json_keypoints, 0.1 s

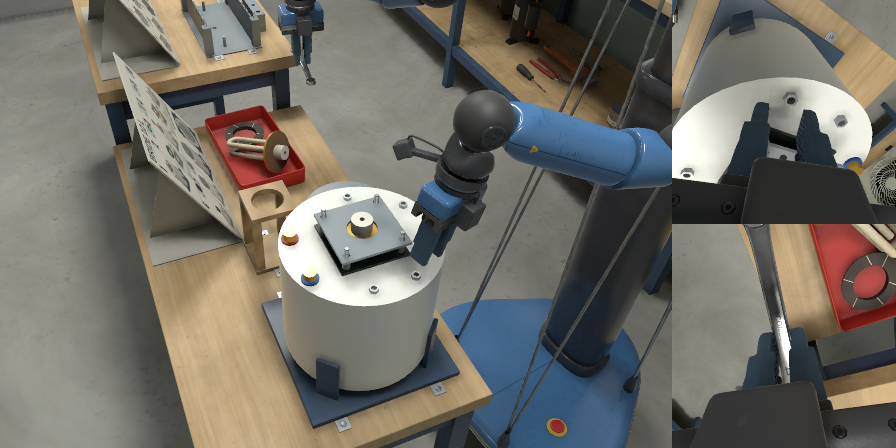R 309 -663 930, -1 0 -100, 95 -30 0, 13. L 493 43 1013, 21 -6 -98, 96 22 19, 26. Base. Camera 955 526 1691, -38 -61 -69, -85 52 1
{"right": {"points": [309.6, -662.7, 1049.8, 293.1, -657.9, 929.8, 324.8, -667.8, 929.7]}, "left": {"points": [468.4, 50.7, 1130.2, 514.9, 47.9, 1017.3, 471.2, 37.9, 1008.8]}, "base": [0.0, 0.0, 0.000]}

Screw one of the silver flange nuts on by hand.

{"right": {"points": [309.5, -662.6, 1050.1, 299.3, -659.8, 930.1, 318.5, -665.7, 930.1]}, "left": {"points": [492.8, 45.0, 1133.2, 518.4, 56.9, 1014.4, 481.9, 29.5, 1012.6]}, "base": [0.0, 0.1, 0.000]}
